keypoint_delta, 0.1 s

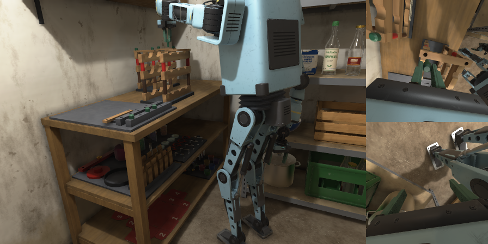R 559 740 1333, -14 99 -4, -93 -14 -34, 110. L -97 -23 1607, 0 100 0, 88 0 -47, 20. Base. Camera 1172, -1 32 95, 100 4 0

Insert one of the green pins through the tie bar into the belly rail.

R500500500 L500505512482499511516499493 B500500500
